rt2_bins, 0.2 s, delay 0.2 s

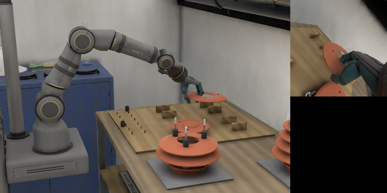R 609 -4 113, 11 2 -99, 99 8 11, 22, tips 12 21 103, 20 59 104, 5 52 104. Base. Camera -35 -1578 628, 26 92 -28, 96 -28 -1

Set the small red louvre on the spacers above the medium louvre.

0 110 97 138 128 127 127 230 128 128 128 128 128 128 128 128 128 128 128 128
